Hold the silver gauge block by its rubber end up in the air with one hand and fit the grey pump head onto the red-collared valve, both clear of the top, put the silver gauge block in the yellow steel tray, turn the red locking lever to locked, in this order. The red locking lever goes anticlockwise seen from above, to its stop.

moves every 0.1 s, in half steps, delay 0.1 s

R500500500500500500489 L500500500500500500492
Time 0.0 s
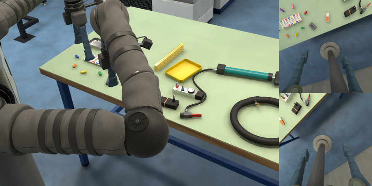C538 R473654444500600500542500409124e492612366 L434657520500600500542500409124e386617583

R504504504501504501500 L508504500497494500500
R512512511503512503479 L523512502496486501483
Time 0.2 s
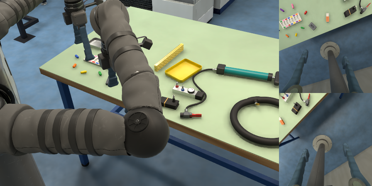C538 R473654444500600500542500409124e492612366 L434657520500600500542500409124e386617583

R526526525504528507500 L550524503492472500500
R543542539507544513484 L579538507486456500491
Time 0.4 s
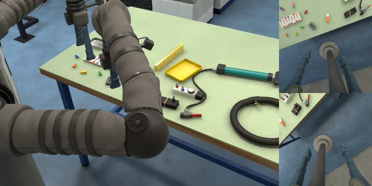C538 R474655445499600501538501408103e492612366 L436657520500600498546499411107e387618583

R556556551510558515500 L605550510480440500500
R566564558513568518489 L622558512477430500492e535576481
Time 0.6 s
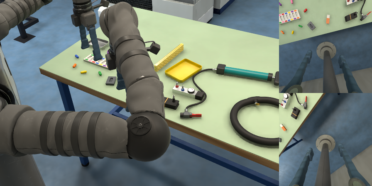C538 R478658448496600503526504404092e493615367 L443660520500600494557496418098e388621582

R569568561513572518500 L628562512476426499500e538582475
R570568562516574518489 L630564512476424499492e539584471
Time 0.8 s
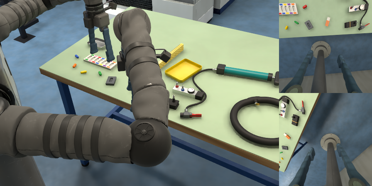C538 R483663453491599507507508401081e493621368 L453665521501599488572491431090e391626581

R569570564514574517500 L632564513476422499500e538582467
R570568565516574518489 L633564512476422499491e539580463
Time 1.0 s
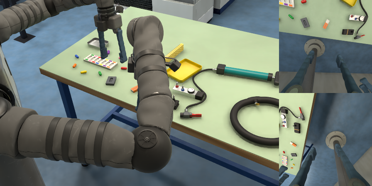C538 R488669458488598513486512402070e493628369 L463670522504598482585487448082e395633579

R572570564514574517500 L635562513477422498500e539578457
R573570565516574518489 L635562513477424498492
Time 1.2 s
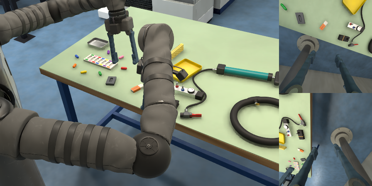C538 R494674463486597519466514407060e493634371 L474675523507597476594485469073e398639576

R572570564514574517500e482586527 L635562513477424498500
R573568565516574518490 L635564513476422499491
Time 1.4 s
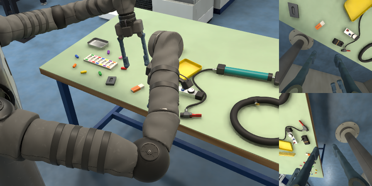C538 R500680468486596526447515417049e492641373 L485680524513595472598484490065e402645572

R573568565514574517500 L633564515474422498500
R575568564514576517489 L633562515474422498492
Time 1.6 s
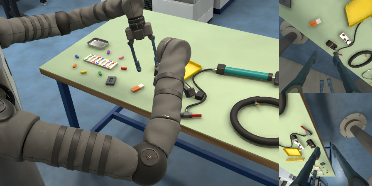C538 R506685474487594532430514430039e491647376 L495685525519593469598485512056e406650567

R573568565514576517500 L635562516477422498500
R575568564516576518497 L636562515477422498500e550528434
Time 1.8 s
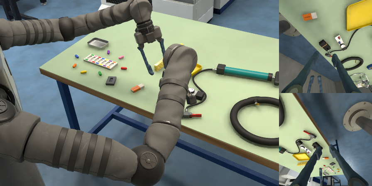C538 R512691479489592538417512446028e489653379 L506690526525591467593487534048e410654562

R572570564514574517500 L632564513477424498500e551520433
R568572562514572517500 L628564512479426496500e551508435
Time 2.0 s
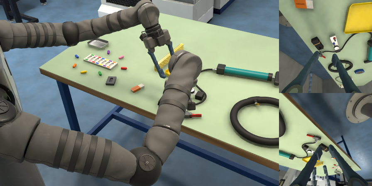C538 R518696484492590544407509465025e488658382 L517696527532589467584490554048e414657556

R555576564513564515500 L613568504480432498500
R542580563512556511500e470552546 L597574494483440497497
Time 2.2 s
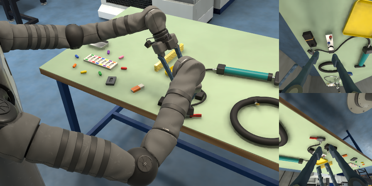C538 R523702489497588548401505484025e485664386 L527701528538587469571494570048e419657551

R526574553509544508500e474542539 L572570489489452497500e530514443
R515558542507532504500e482528524 L549558486491466497500e519512460
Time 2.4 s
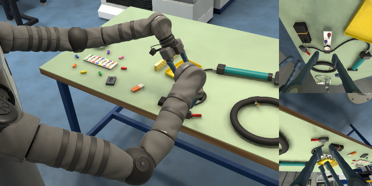C538 R526709494501586550400501500025e483668391 L534707528543586471559498581048e423658545

R508538527504520501500e487516513 L530536490497480497500
R503520514503510500500
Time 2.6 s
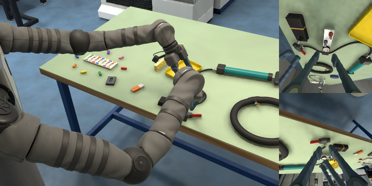C538 R527714497504586551400499508025e481670394 L538712527545585473551500586045e425659541

L506506497500496497500
hold
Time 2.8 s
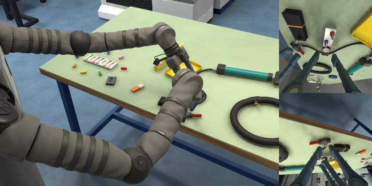C538 R528715498505585552401499511025e481671394 L539713526546585474549500587045e426659539

hold
L501500501
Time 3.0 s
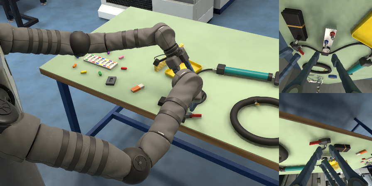C538 R528716498505585552401499511025e480671394 L539714526547584474549500587045e425660540

hold
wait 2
R500504503 L504506496500500500496
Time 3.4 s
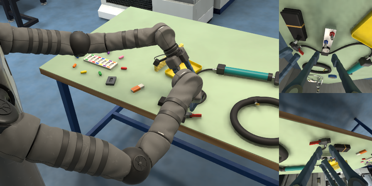C538 R528715498505585552401499511025e480672394 L539714526547584474549500587045e425660540

R500510508 L510514493
R500522514 L520528488
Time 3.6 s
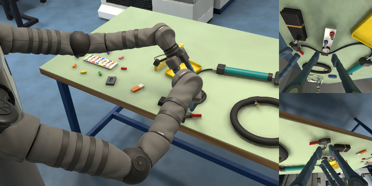C538 R528716498505585552401499511025e480672394 L540714526547584474549500587045e425660539

R502532521500502500500 L525538485
R502536524 L525542485
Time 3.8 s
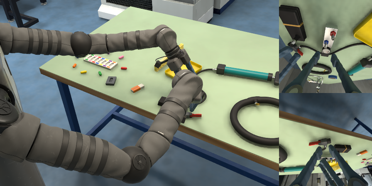C538 R528718500505585552401499511025e480672395 L541716525547584474549500587041e427659537

R502534521 L521538487
R502526516 L514528491
